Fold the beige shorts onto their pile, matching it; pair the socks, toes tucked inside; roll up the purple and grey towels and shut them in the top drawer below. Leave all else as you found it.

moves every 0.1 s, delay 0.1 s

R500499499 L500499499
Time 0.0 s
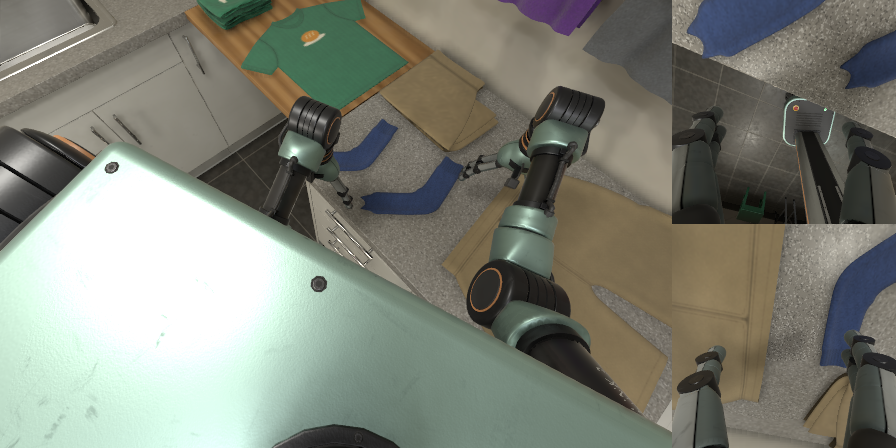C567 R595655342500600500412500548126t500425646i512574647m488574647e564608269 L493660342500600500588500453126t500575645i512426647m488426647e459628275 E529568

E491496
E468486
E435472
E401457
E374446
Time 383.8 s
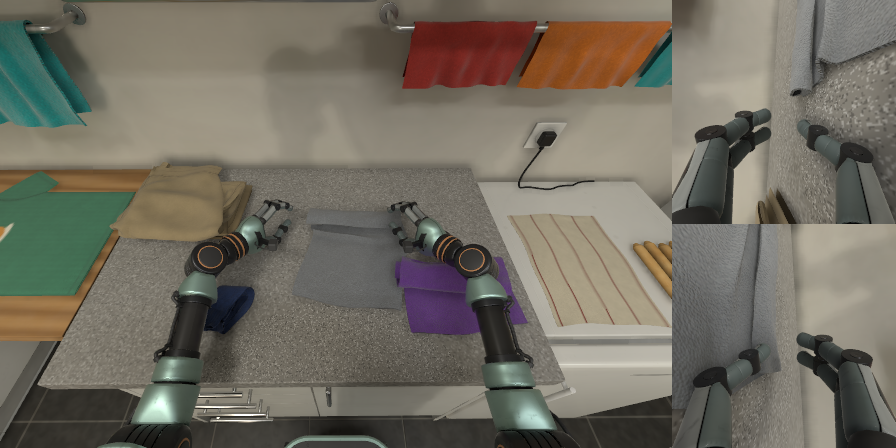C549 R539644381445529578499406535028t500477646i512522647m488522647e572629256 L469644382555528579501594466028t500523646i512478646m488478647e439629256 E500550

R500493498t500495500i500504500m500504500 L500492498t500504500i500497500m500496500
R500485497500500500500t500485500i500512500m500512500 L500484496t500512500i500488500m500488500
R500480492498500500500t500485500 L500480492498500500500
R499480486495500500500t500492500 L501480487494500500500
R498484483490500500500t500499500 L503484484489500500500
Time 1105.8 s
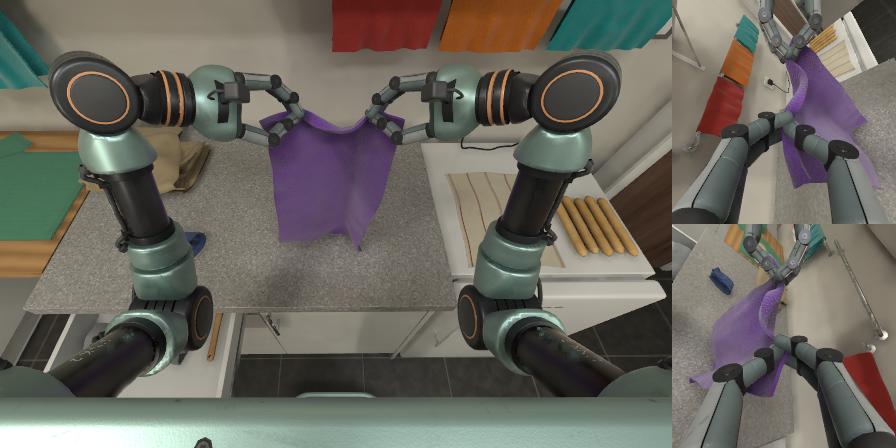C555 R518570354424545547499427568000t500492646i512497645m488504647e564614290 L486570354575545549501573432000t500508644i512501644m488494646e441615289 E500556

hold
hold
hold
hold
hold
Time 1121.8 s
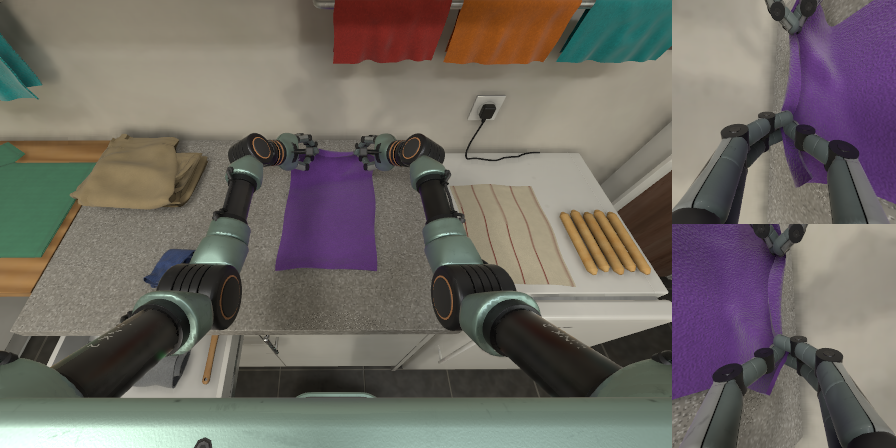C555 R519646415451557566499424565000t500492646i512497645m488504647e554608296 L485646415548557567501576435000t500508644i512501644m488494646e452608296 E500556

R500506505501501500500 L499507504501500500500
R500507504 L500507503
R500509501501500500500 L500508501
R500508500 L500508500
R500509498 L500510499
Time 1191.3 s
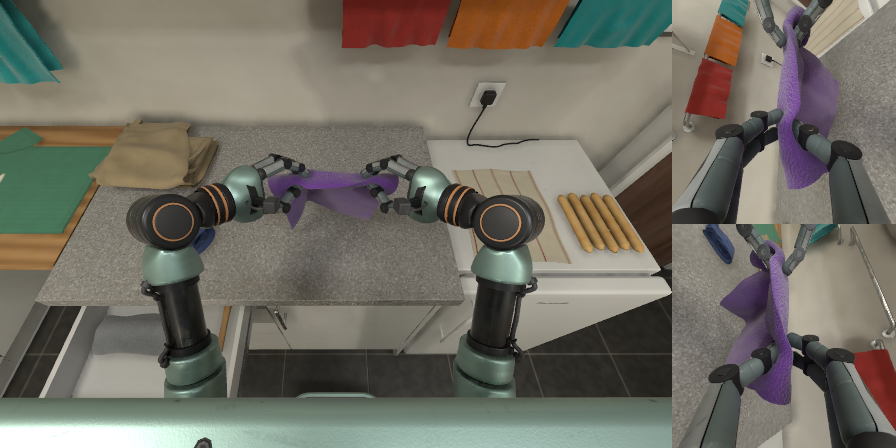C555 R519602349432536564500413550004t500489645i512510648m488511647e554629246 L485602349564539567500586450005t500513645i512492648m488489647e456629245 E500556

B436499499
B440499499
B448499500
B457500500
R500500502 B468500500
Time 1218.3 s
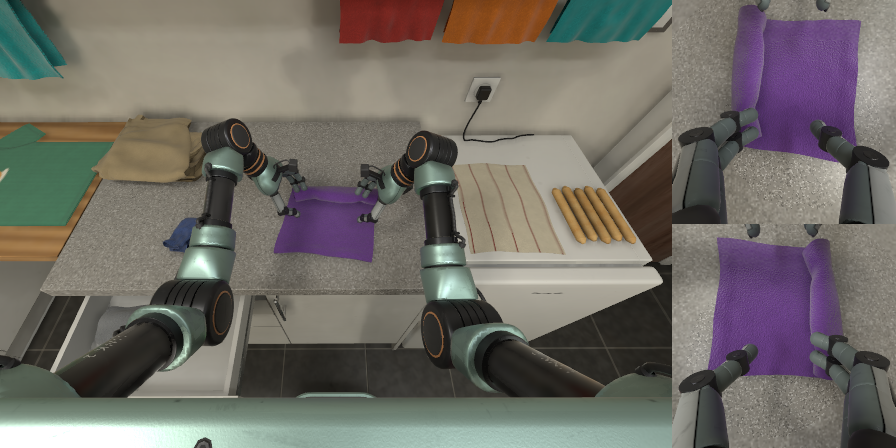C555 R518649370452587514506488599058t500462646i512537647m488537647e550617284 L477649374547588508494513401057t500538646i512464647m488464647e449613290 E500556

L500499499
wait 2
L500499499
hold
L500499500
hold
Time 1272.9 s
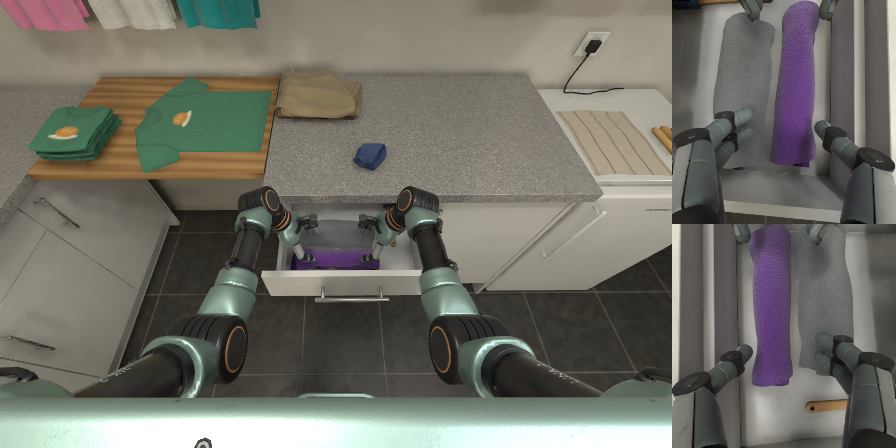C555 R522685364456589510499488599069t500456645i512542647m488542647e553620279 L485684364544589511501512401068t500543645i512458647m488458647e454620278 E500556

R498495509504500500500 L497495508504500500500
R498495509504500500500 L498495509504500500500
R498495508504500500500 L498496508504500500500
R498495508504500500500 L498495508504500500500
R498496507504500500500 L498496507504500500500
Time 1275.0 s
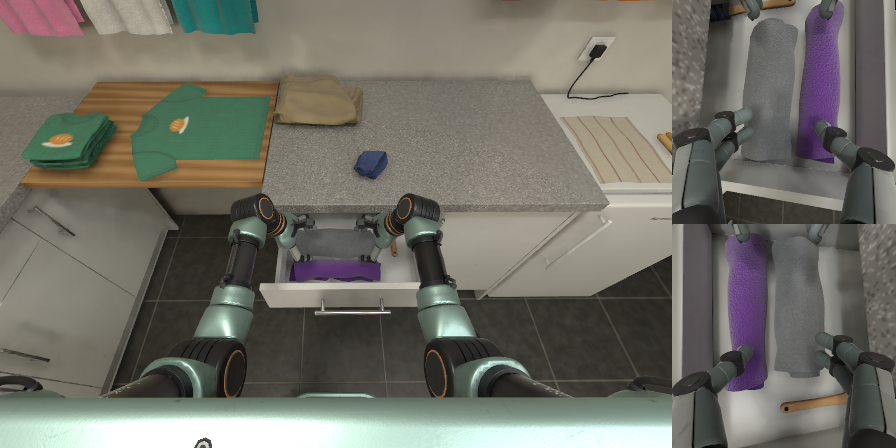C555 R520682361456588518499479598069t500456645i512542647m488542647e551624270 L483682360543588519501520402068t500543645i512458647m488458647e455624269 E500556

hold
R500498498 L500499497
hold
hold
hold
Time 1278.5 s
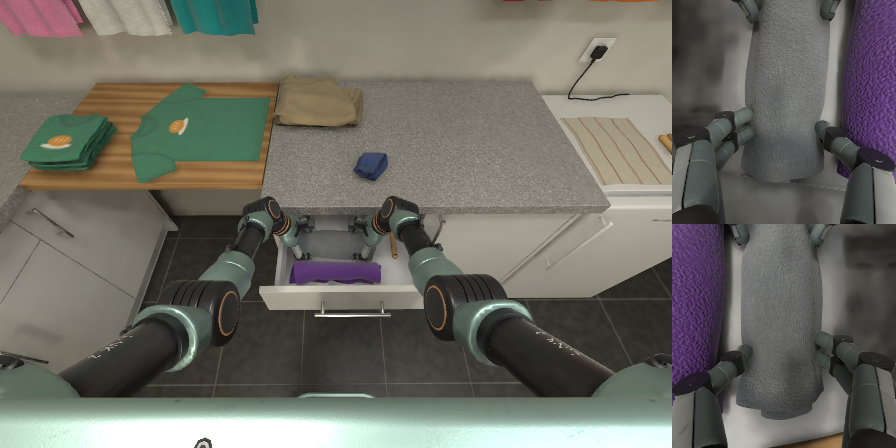C555 R517701373459590516499482598069t500456645i512542647m488542647e551610294 L481701373541590517501518402068t500543645i512458647m488458647e451612292 E500556

Lt500501501
R501500498t500501501
hold
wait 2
L501499500t500499499
hold
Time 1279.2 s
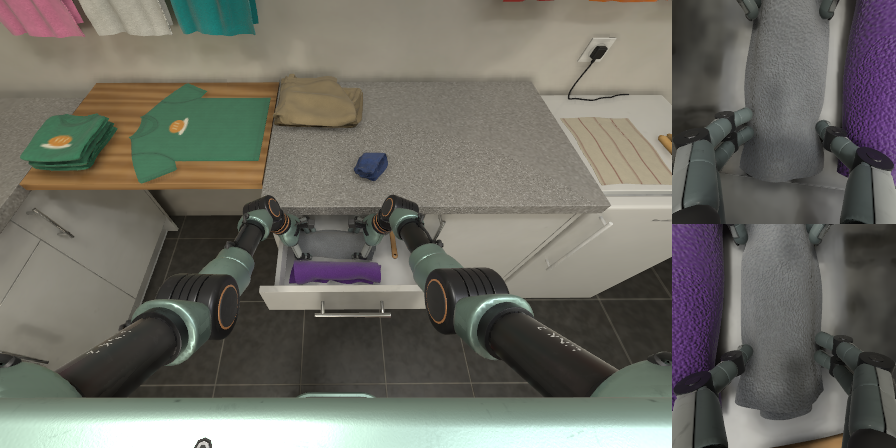C555 R517700373459590515499483599068t500456646i512542647m488542647e551610295 L481701373540590516501517402069t500544646i512458647m488458647e451611293 E500556

L501499500
hold
hold
hold
R500502498498500500500t500505500i500495500m500495500 L500500498498500500500t500495500i500505500m500505500
R500503497496500500500 L500501497495500500500
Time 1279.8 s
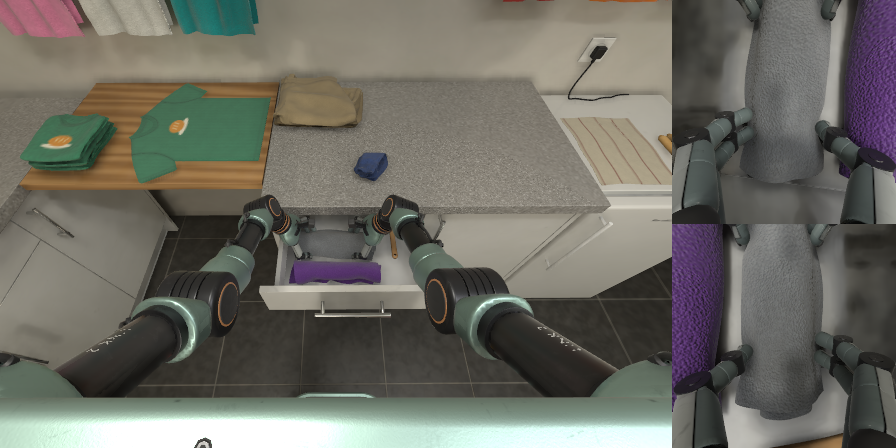C555 R517701373459590515499483599068t500457646i512542647m488542647e551608297 L481701373540590516501517401068t500543645i512458647m488458647e451610294 E500556

R501502497496500499500t500505500i500495500m500495500 L500502497494500500500t500495500i500505500m500505500
R501501497497500499500t500505500i500495500m500495500 L500501497495500500500t500495500i500505500m500505500
Rt500505500i500495500m500495500 L500499496497500500500t500495500i500505500m500505500
R500500496t500505500i500495500m500495500 L500498495t500495500i500505500m500505500
R500500495501500500500t500505500i500495500m500495500 L500499494t500495500i500505500m500505500
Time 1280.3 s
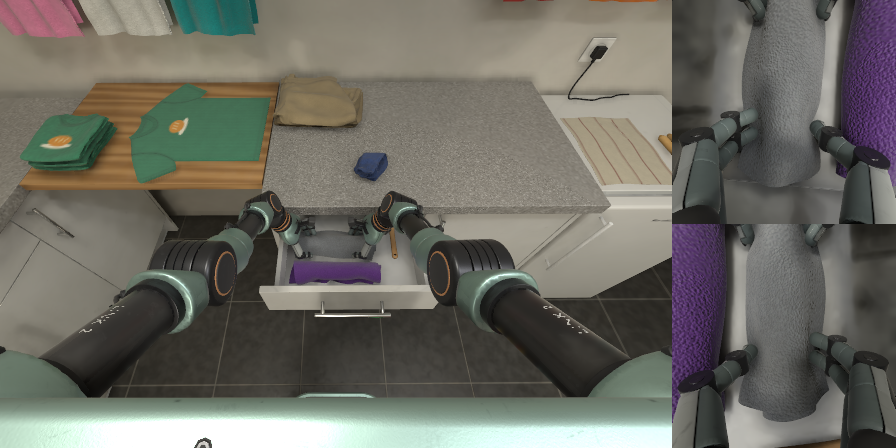C555 R517701373459591510499489599054t500463646i512534647m488535647e551602302 L481702372541591509502510400055t500536645i512465647m488464647e451603301 E500556

R500500495502500500500t500505500i500495500m500495500 L500499494501500500500t500495500i500505500m500505500
Rt500505500i500495500m500494500 Lt500495500i500505500m500505500
R500500496t500505500i500495500m500494500 L500499496t500495500i500506500m500505500
R500500496500500500500t500505500i500495500m500494500 L500499497499500500500t500495500i500506500m500505500
Rt500505500i500495500m500494500 L500499497t500495500i500506500m500505500
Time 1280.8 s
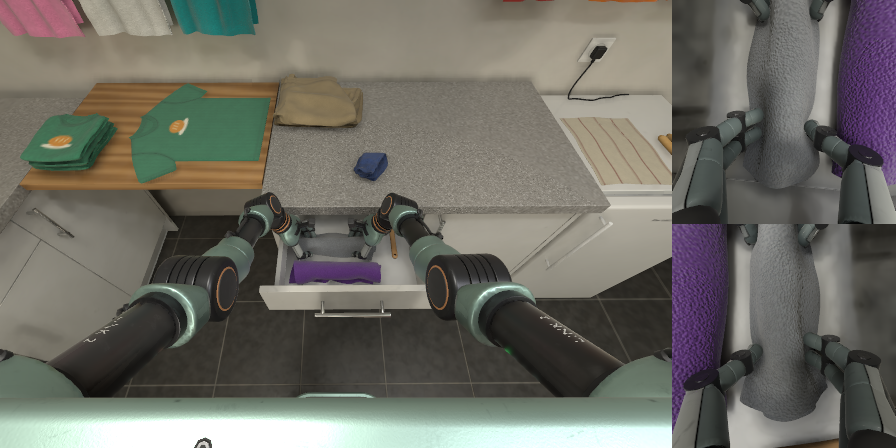C555 R517701372459591511499488599043t500469646i512528647m488530647e551607298 L481702371541591510502511401043t500530645i512471647m488468647e451607298 E500556

R501499497t500505500i500495500m500494500 L500498497t500495500i500506500m500505500
R501499496t500505500i500494500m500493499 L499498496t500495500i500506499m500505500
R501499496501500500500t500506500i500494500m500493499 L499498496501500500500t500495500i500507499m500505500
R500499496502500500500t500506500i500494500m500493500 L499498496502500500500t500494500i500507499m500505500
R500499496t500506500i500494500m500494500 L500498497t500494500m500505500
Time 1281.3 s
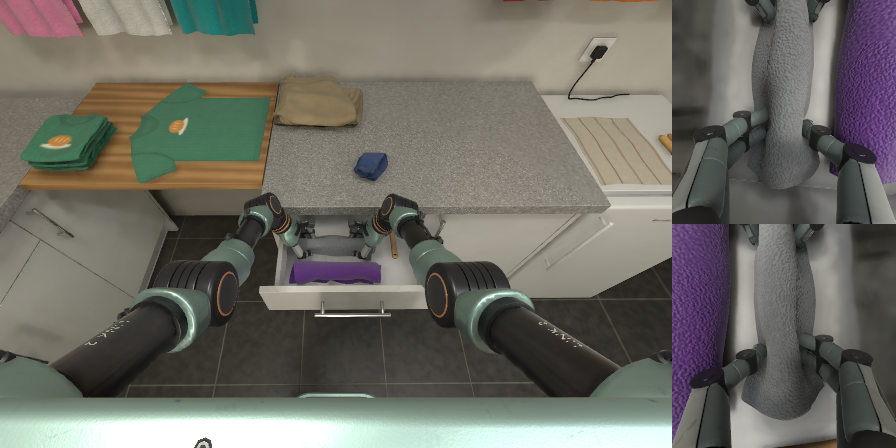C555 R517701371459591511499487599032t500474646i512522647m488524647e551609295 L481701371541591510502511401033t500525646i512476647m488473647e451610294 E500556

R500499496501500500500t500507499i500493499m500493499 L500498497501500500500t500493500i500506500m500506500
Rt500504499i500492499m500492499 Lt500493499i500507499
R501499498t500502499i500492499m500492499 Lt500495499i500507499m500506499
Lt500498499i500508499m500507499
Ri500492499m500492499 Li500508499
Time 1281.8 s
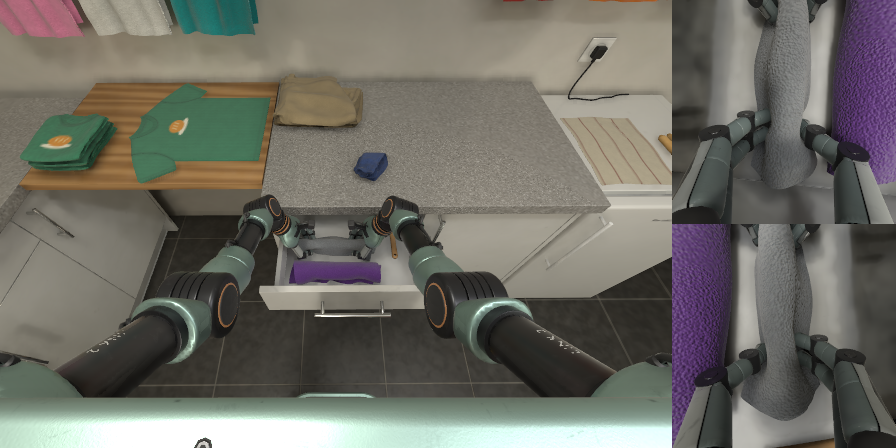C555 R517701371459590513500486599026t500474646i512516648m488518648e551611293 L481701370541591511501512401026t500523647i512481648m488479647e451611293 E500556

Rt500503499i500492499m500492499 Li500508499m500507500
Rt500503499i500491499m500492499 Li500509499
Ri500496498m500496498 Li500504498m500507499
Rt500508498i500493497m500493497 Lm500508499
R500499497t500513496i500490495m500490496 L500498498t500496499i500503498m500509499
R500495496502499500500t500515495i500488495m500488496 L500494497501500500500m500504499
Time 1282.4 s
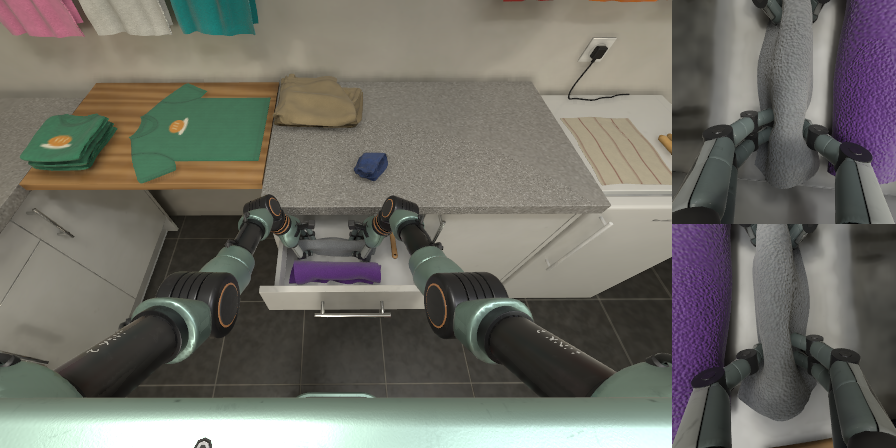C555 R517701371459590513500486599023t500474646i512513647m488515647e551611293 L481701370541591512501512401025t500524647i512482648m488482648e451611293 E500556

R499489495503499501500 L501489495503501499500t500491497i500508498m500506497
R499482493504500502500 L501482493504501498500t500487496i500511497m500509496
R500477491505500502500 L500478491505500498500t500485495i500512496m500511496
R500476489 L500476490504500499500i500511496
R500476490503499501500 L500476490503500499500m500510496
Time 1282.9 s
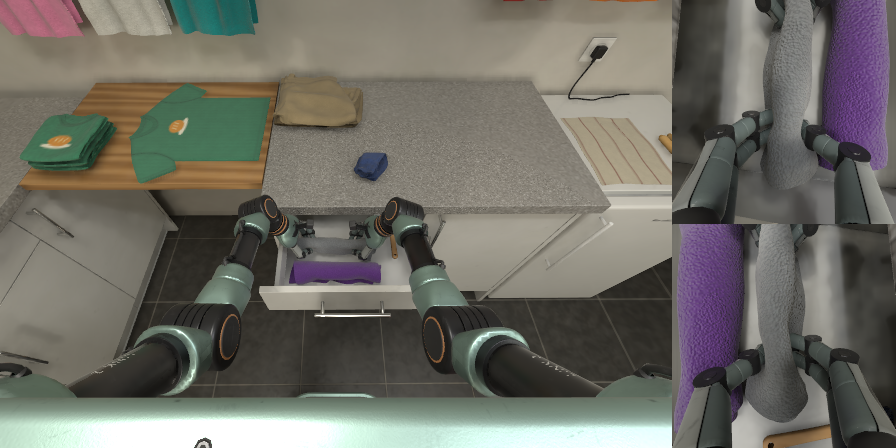C555 R516691367457588518499480598018t500477645i512511647m488513647e550619281 L482691367543589517501519402019t500520646i512484647m488484647e452620280 E500556

R500477493502499502500 L500476493502500498500
R500477494501499503500 L500477494501501498500
R500476495500499503500 L499476496500501498500
R501476495500499503500 L500476496500501498500
R501476496500499503500 L500476497500500498500
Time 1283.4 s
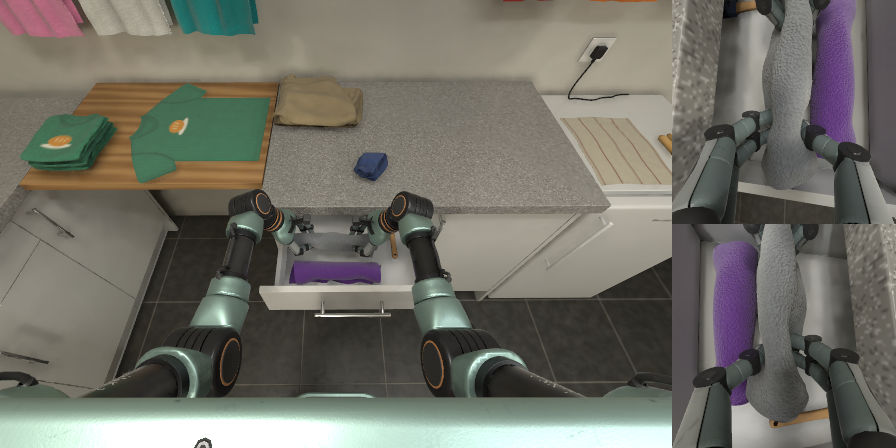C555 R517679365452586519499478598018t500477645i512512647m488513647e550622274 L482679364546587518501520402019t500520646i512484647m488484647e452622274 E500556

R501476497 L500475497500500498500
R500475497500500502500 L500475497500501497500
R500475498500500502500 L499475498
R500475498500499502500 L499476499500501498500
R501476499501499501500 L501476499501500498500
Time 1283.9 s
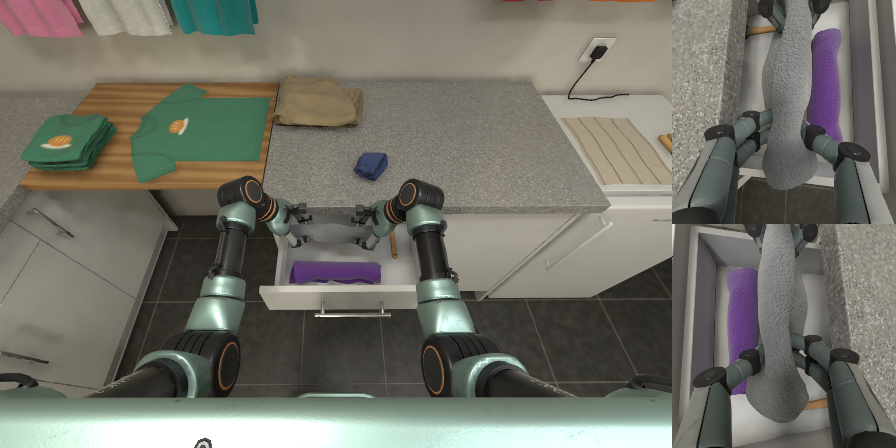C555 R516668364450585518499478598018t500477645i512512647m488513647e550623273 L482668364549585518501520402019t500520646i512484647m488484647e452623274 E500556

R502476498501500501500 L501476499501500498500
R502476498501500502500 L502476498501501498500
R502475498 L501475499501501498500
R502475498501499502500 L501475499501500498500
R502476499501499502500t500511497 L501476500501500498500
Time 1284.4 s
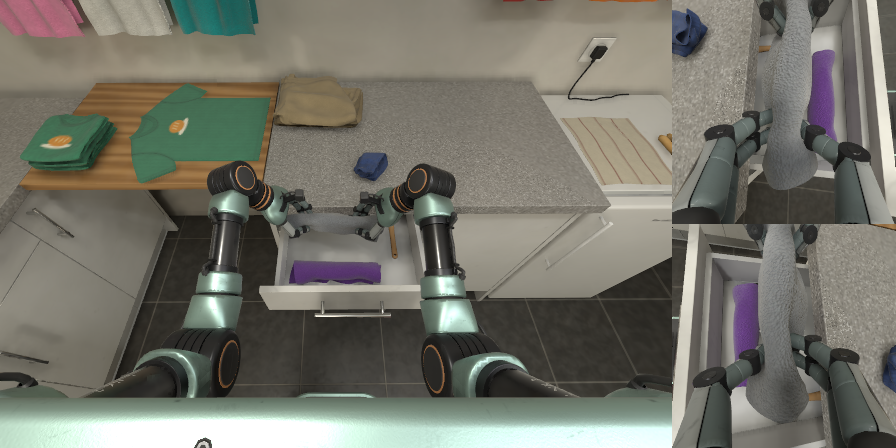C555 R517654363447583520499476597018t500477645i512512647m488513647e550623274 L482654364552583519502522402018t500520645i512484647m488484647e452622274 E500556

R502476500502499502500 L501476500501501498500
R501476501502499502500 L500476501502501498500
R501477502502499502500 L500476503502501498500
R501481502502500502500 L500482502502501498500
R501486502 L500486502
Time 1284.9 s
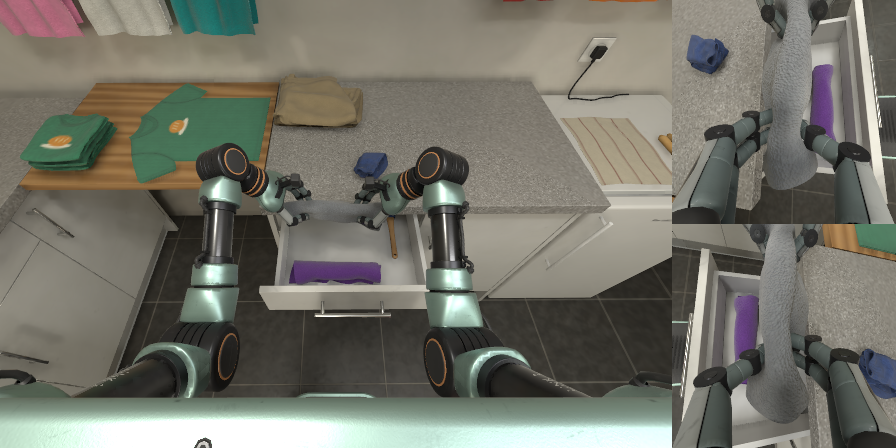C555 R518644365445580522499474596018t500478645i512512647m488513647e551622276 L483644365555581521501524403018t500520645i512484647m488484647e451621277 E500556

L500493501501500499500
R500497500 L500496500
hold
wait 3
B502496500
B505488500
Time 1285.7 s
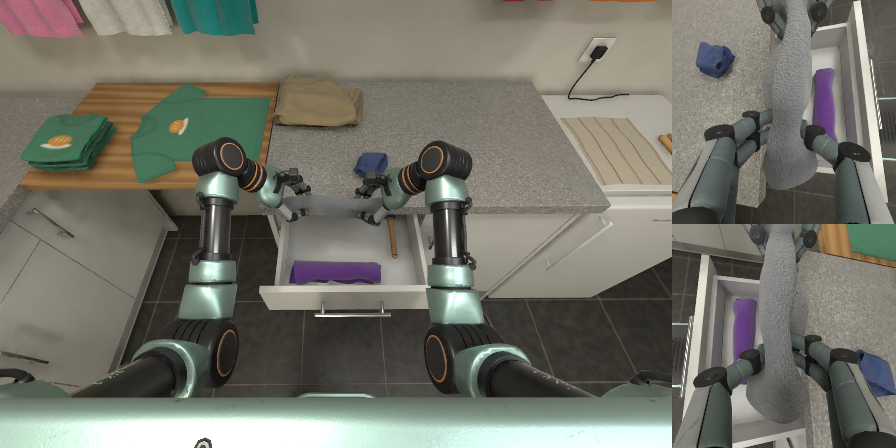C555 R518642365444580522499473596017t500478645i512512647m488513647e551621277 L483642366555580521501525403018t500520645i512484647m488484647e451621278 E500556

B510478500
R505500500 B514470500
B518461500
B520455500
B523447500
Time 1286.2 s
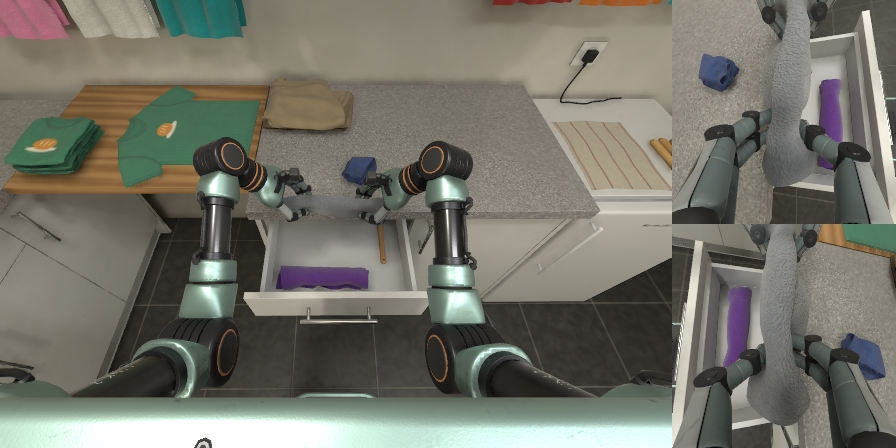C555 R518643365444580522499473596017t500478645i512512647m488513647e555621278 L483643366556580521501525403018t500520645i512484647m488484647e454621279 E500556

B525443500
B527440500
B528437500
B529435500
B529435500
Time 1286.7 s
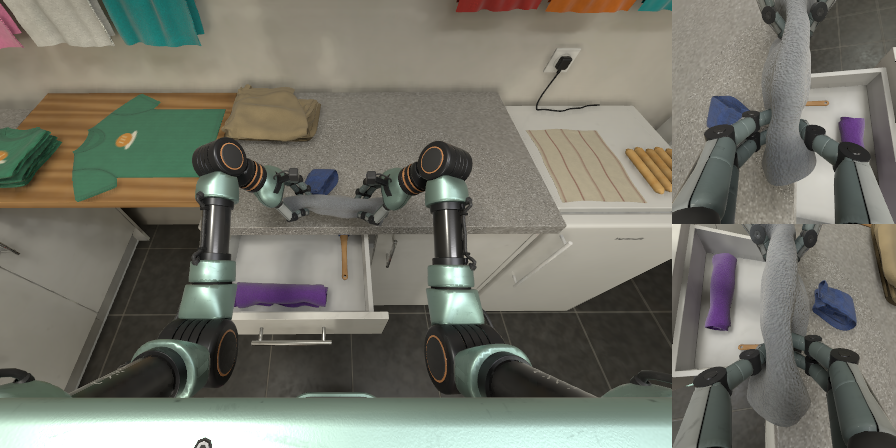C555 R518643365444580522499473596017t500478645i512512647m488513647e551621277 L483643366555580521501525403018t500520645i512484647m488484647e451621278 E500556

B529435500
B527438500
B526442500
B524446500
B522451500
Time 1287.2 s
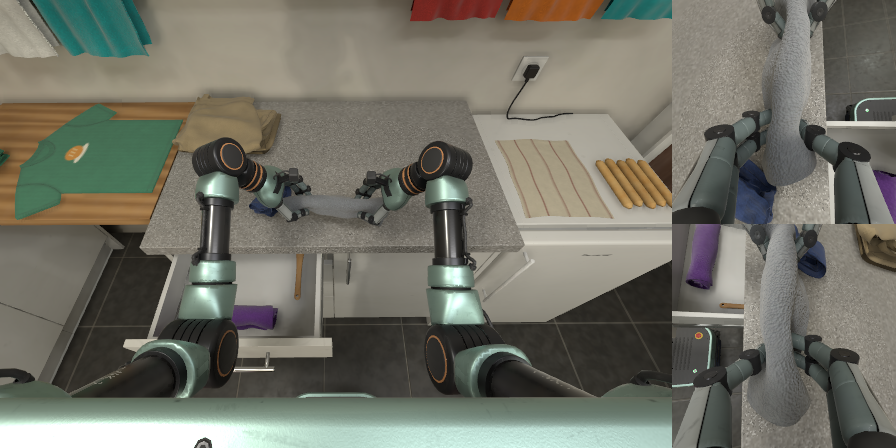C555 R517643365444580522499473596017t500478645i512512647m488513647e553621278 L483642366555581521501525403018t500520645i512484647m488484647e453621279 E500556

B518459500
B515466500
B511475500
B508483500
B504492500
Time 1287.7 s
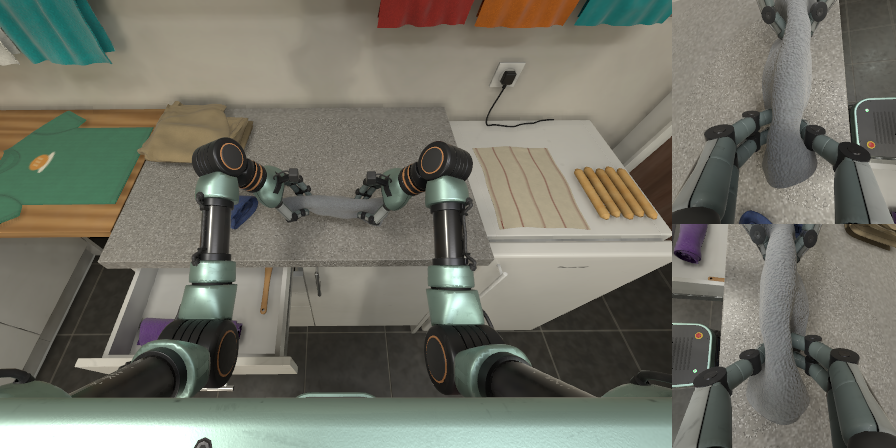C555 R517643365444580522499473596017t500478645i512512647m488513647e550621276 L482643365555581521501525403018t500520645i512484647m488484647e450621277 E500556

B505494500
B514487500
B527476500
B536468500
B542463500
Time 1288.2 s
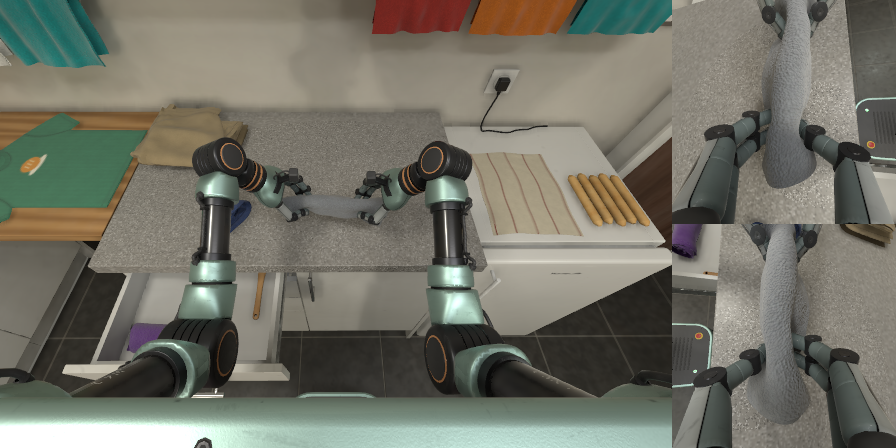C554 R519642366445580522499473596017t500478645i512512647m488513647e556621282 L484642367556580522501525403018t500520645i512484647m488484647e455621283 E500556

B543461500
B538465500
B530472500
B519483500
hold
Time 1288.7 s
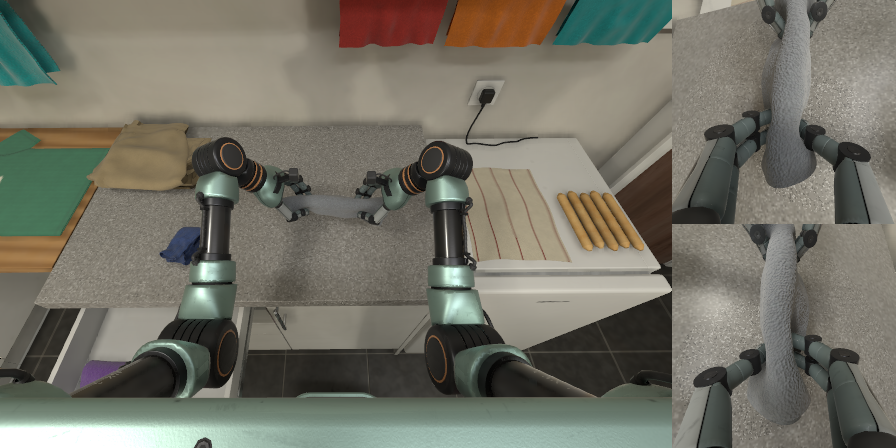C555 R517643364444580522499474596017t500478645i512512647m488513647e550621275 L482643365555581521501525403018t500520645i512484647m488484647e450621276 E500556

hold
hold
hold
hold
hold
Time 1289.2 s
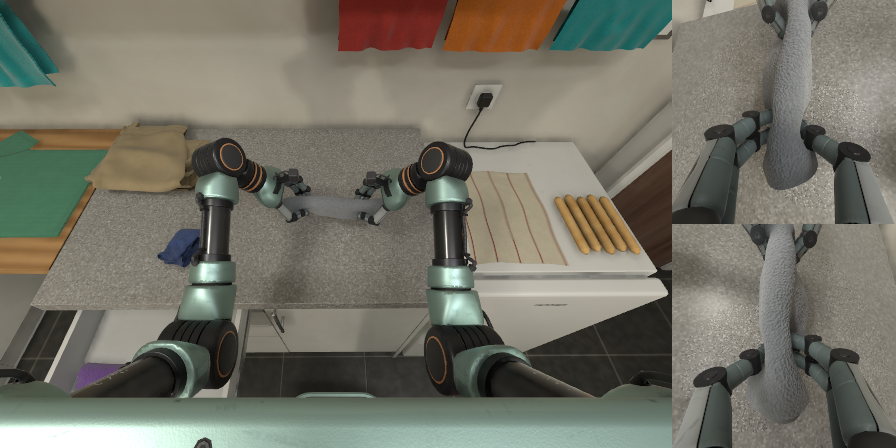C555 R518642365444580522499473596017t500478645i512512647m488513647e552621278 L483642366556580522501525403018t500520645i512484647m488484647e452621279 E500556

hold
hold
hold
hold
hold
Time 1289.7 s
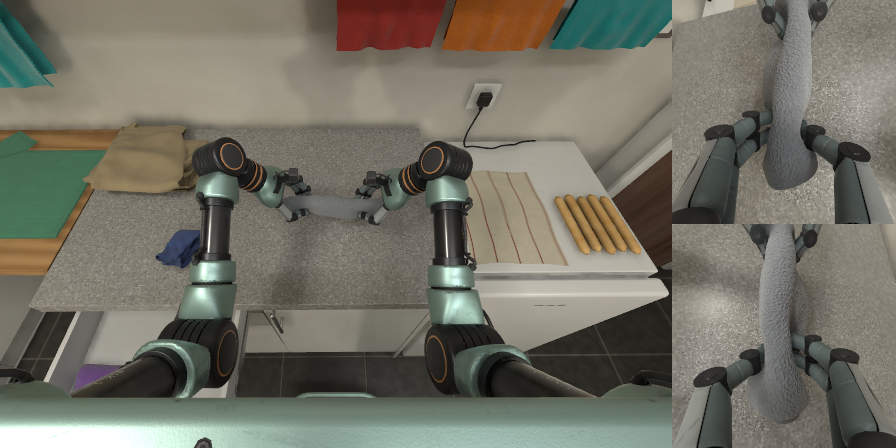C555 R518642365444580522499473596017t500478645i512512647m488513647e551621277 L483642366555580521501525403018t500520645i512484647m488484647e451621278 E500556

R501500503 L501500503
R501500506499500499500 L501500505500500501500
R500501509 L500501508499500501500
R500501511499500499500 L499501510499500501500
R500502512499500499500 L499502511499499502500
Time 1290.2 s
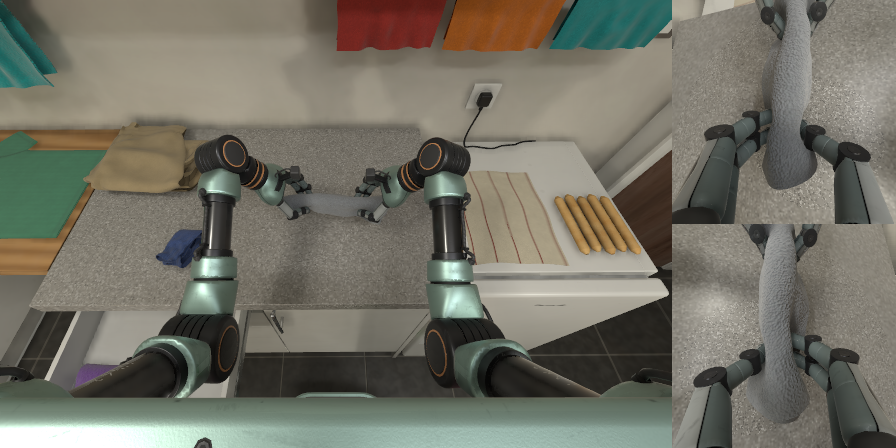C555 R518643368445581521499475597017t500478645i512512647m488513647e551620280 L483643368555581520501524403018t500520645i512484647m488484647e451619281 E500556

R500501512499500498500 L500502511
R501502512499501498500 L501502511500500502500
R501502512499501498500 L500503510500500502500
R501503512 L500503511499499502500
R500503511499500499500 L499503511
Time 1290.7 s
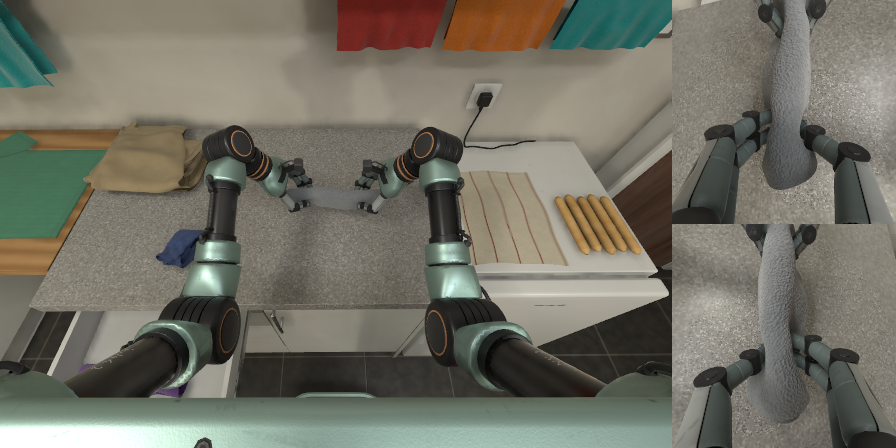C555 R518645375448583519499477597018t500477645i512512647m488513647e552616287 L483645375552583520501522403018t500520645i512484647m488484647e452616286 E500556

R500504511498500498500 L500503511499500501500
R500504511 L500504510499500502500
R500504511500500498500m500492497 L500504511
R500505510 L500505511
R500505510500501499500 L499505510501499501500
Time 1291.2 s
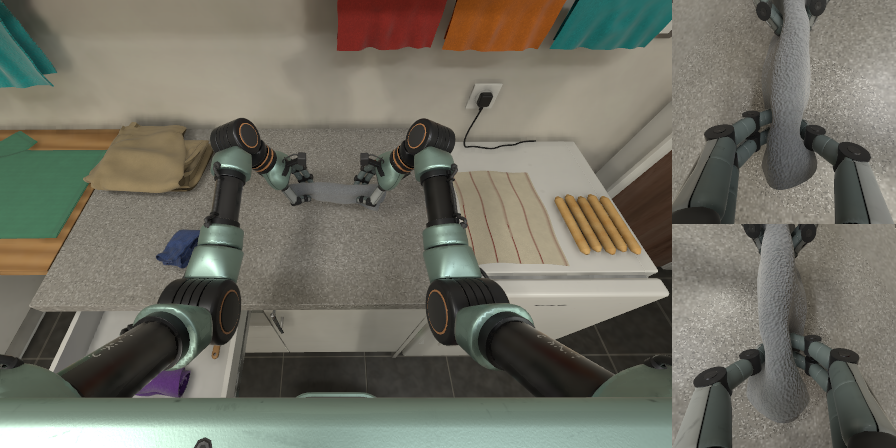C555 R518648381450585517498479598018t500477645i512511647m488513647e552611293 L483648381550585518501520402018t500520645i512484647m488484647e451611292 E500556

R500505510500501499500 L499505510501499502500
R500506510 L500507509
R501508508500500499500 L500508508500500501500
R501510505500500498500 L500509505499500502500
R500510502499500498500 L500510502
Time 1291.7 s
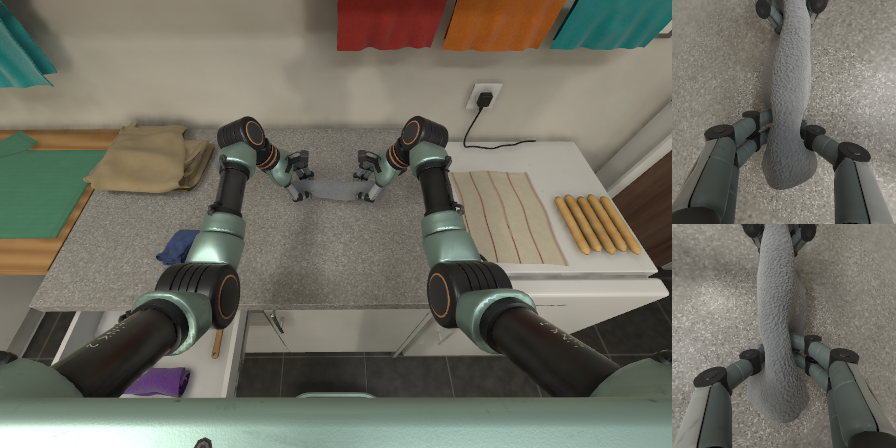C555 R518652387452586517499480598018t500477645i512511647m488513647e552607297 L483652386548586518501520402018t500520645i512484647m488484647e451608296 E500556

R499511498498501498500 L500511498499499502500
R500511495498501498500 L499511495498499502500
R500510492498501498500 L500511493497500502500
R500509491498500498500 L500510491497500502500
R500509490497500498500 L500508490497499502500
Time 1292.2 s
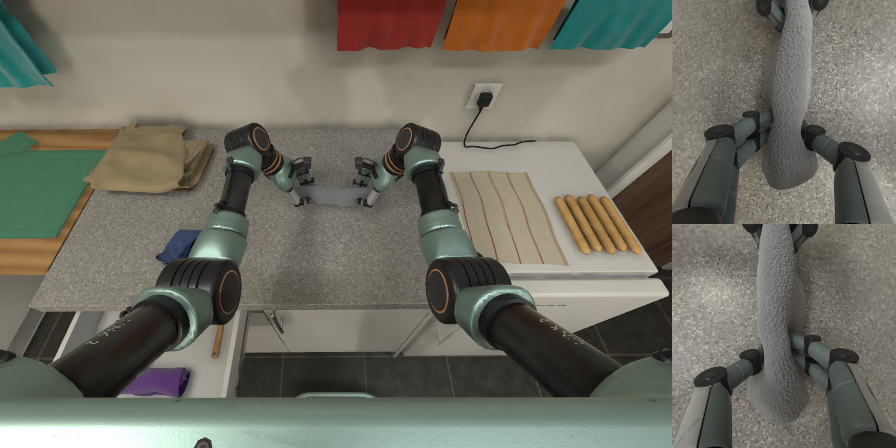C555 R518659385455588515499483599017t500478645i512511646m488513647e551607297 L483659385545588515501517401018t500520645i512485647m488485647e452608296 E500556

R501508489 L500507488
R501506487498500499500 L500505488498500501500
R501504487498500499500 L500505486
R500503488 L500502489499500501500
R500501492499500499500 L500502492
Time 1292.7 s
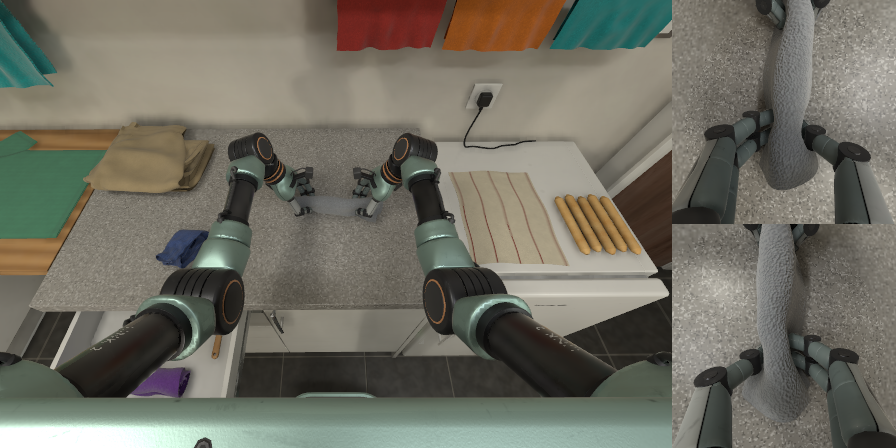C555 R518662380457590511499487599017t500478645i512511646m488513647e550610293 L483663380543590513501513401018t500520646i512485647m488485647e453611292 E500556

R500501495 L500500496
L500500498499500500500
hold
hold
hold
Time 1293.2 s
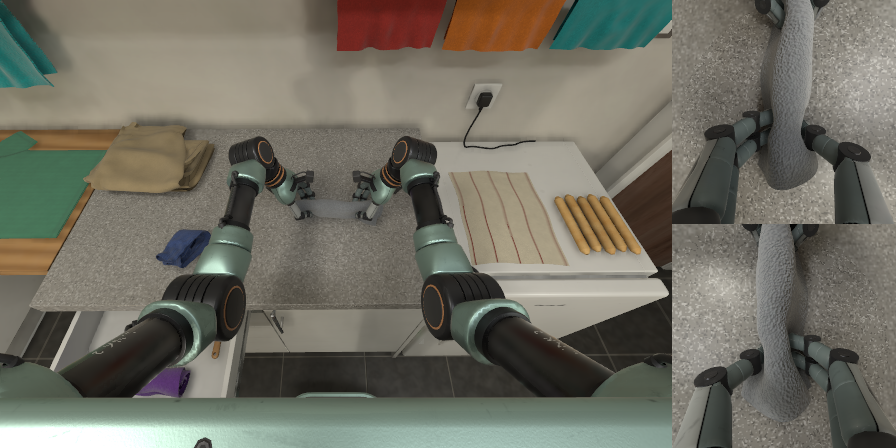C555 R518663379458590511499488599017t500478645i512510646m488513647e550611293 L483663379542590512501512401018t500520646i512485647m488485647e453611292 E500556

hold
R501500499502500500500i500492497 L499499499502500500500
R502500500504500500500t500503499i500502500m500502499 L498499500504500500500t500497498i500500499m500500499
R502500501502500500500t500488501i500520502m500519501 L498499501t500513501i500483501m500483501
R501500502499500500500t500478500i500528501m500529500 L499499502499500500500t500524500i500472500m500473500
R501500503498500500500t500477500i500530499m500529499 L500499504498500500500t500524499i500473499m500473499
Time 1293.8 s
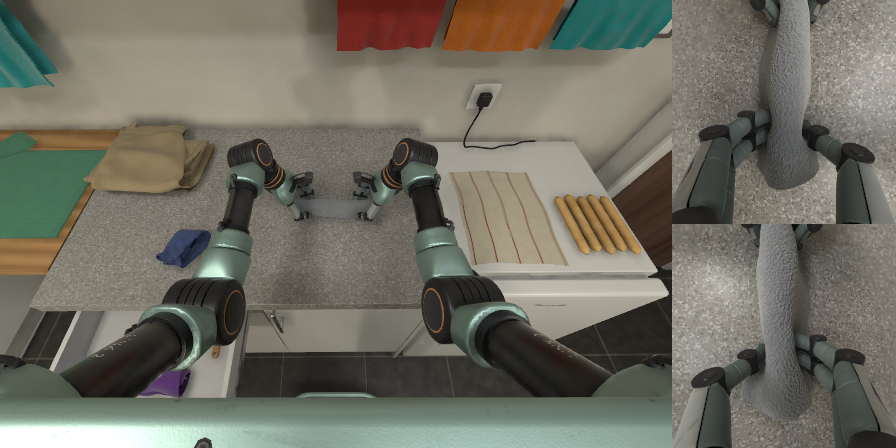C555 R518663380457590512499486599043t500467646i512527648m488528648e550611293 L482663380542589514501515401045t500532646i512470648m488471648e453612292 E500556

R500499504498500500500t500481499i500521498m500519499 L500499504498500500500t500518498
R500498503t500491499i500510499m500508499 L500499503498500500500t500506499i500493499m500493499
R500498502499500500500t500496500i500502500m500501500 L500498501498500500500i500499500
R500498502499500500500t500501500 L500498501t500498501
R500498502498500500500t500503500 L500498502499500500500
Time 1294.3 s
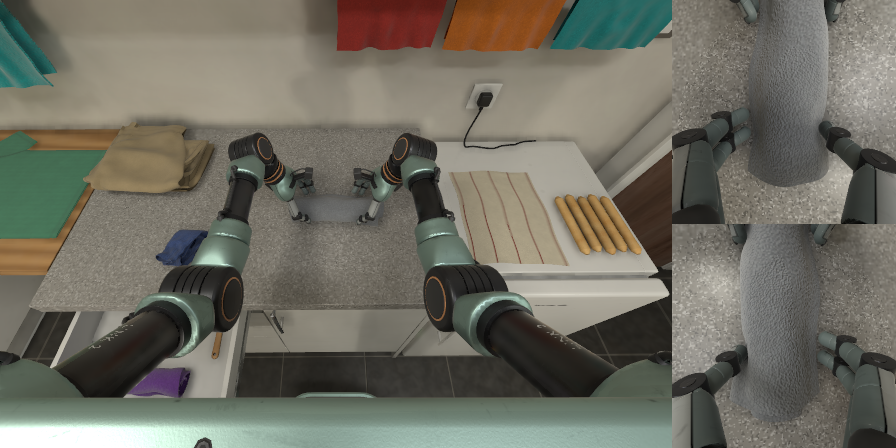C555 R518663381457590510499489599078t500450645i512545647m488545647e551608296 L482663381542590511501511401075t500547645i512454647m488454646e453609295 E500556

R500499502t500503500 L500499503498500500500
R500499503499500500500 L500499503
R500499502 L500499502
R500498502499500500500t500501500 L500499502499500500500
R500499501 L500498502
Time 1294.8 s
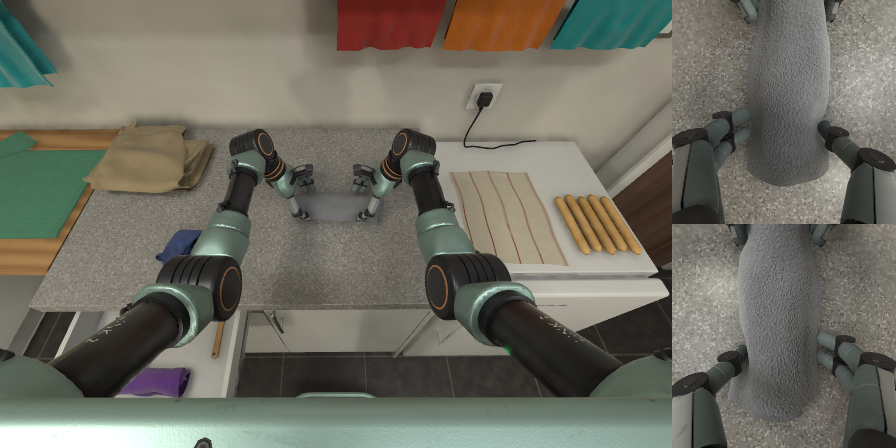C555 R518663383457590507498491600075t500453645i512545647m488545647e551605299 L482663383542590509501509400075t500546646i512455647m488454646e452606298 E500556

R500498503 L500498502
R500499503499500500500 L500499501
R500498502 L500499502499500500500
R500499501 L500499502
R500498502 L500499502
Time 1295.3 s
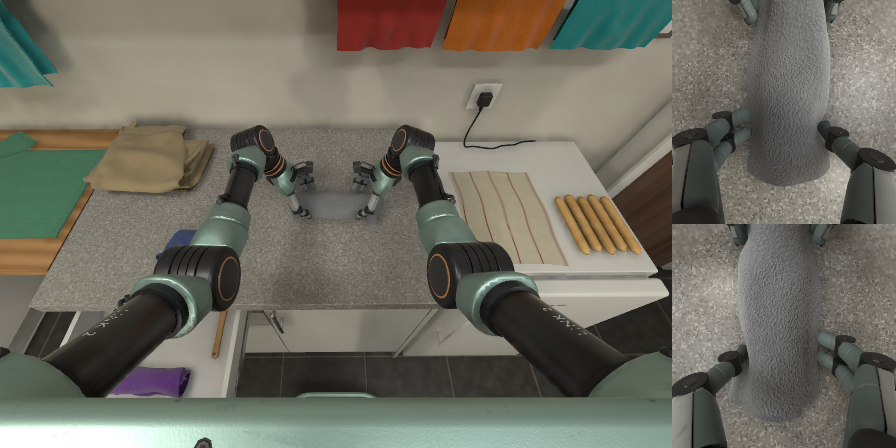C555 R518663385457590506499493600075t500453645i512545647m488545647e551602302 L482663385543590507501507400075t500546646i512455647m488454646e452603301 E500556

hold
hold
R500499498
R500499498
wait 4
L500498498
hold
hold
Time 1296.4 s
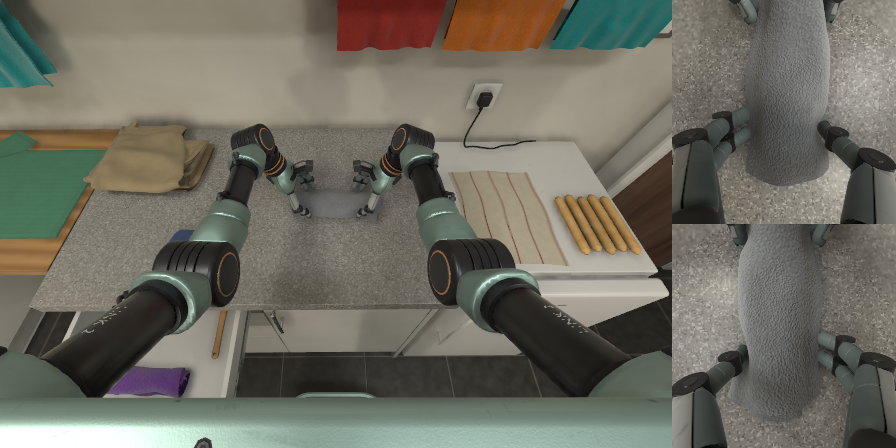C555 R518663386457590506499493600075t500453645i512545647m488545647e552602303 L482663385542590507501507400075t500546646i512455647m488454646e452603301 E500556

hold
R500496498 L500496498
R500493497 L500493497
R500490496 L500490496
R500488496 L500488495
R500487496 L500487496
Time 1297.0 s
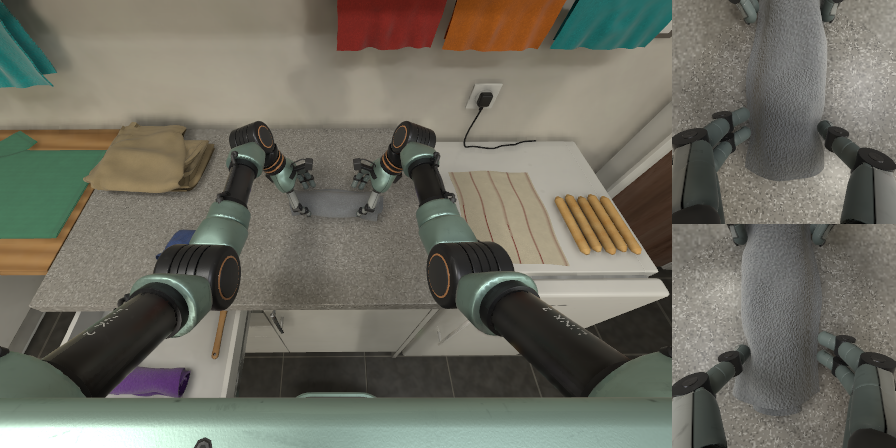C555 R518659385457590506499492600074t500453645i512545647m488545647e551603301 L482659384542590507501508400074t500546646i512455647m488454646e452604300 E500556

R501487496499500501500 L500488496499500499500
R501487496499500502500 L500487496499500498500
R501488496500500502500 L499488496500500498500
R500491496500500502500 L500490497500500498500
R500493497 L500492497
